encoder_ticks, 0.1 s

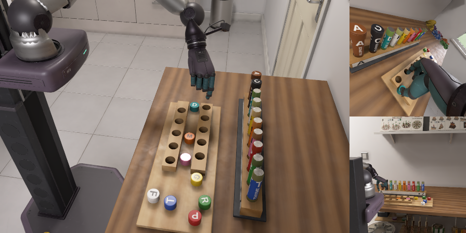R joints -63 71 -67 96 37 42 62, 563 63 96, 1 0 -100, 41 -91 0, 28, tips 15 17 124, 15 76 126, 6 43 74, -10 40 66, -21 39 59. Torso joints 775. Base. Camera 613 -753 685, -14 74 -65, 98 18 -1
1329,2861,1282,3139,2468,2529,2755,28,15,17,124,15,76,126,6,43,74,-10,40,66,-21,39,59,775,0,0,2048

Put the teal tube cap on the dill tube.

1316,2919,1281,3132,2486,2606,2881,27,15,17,124,15,76,126,6,43,74,-10,41,66,-21,39,59,775,0,0,2048
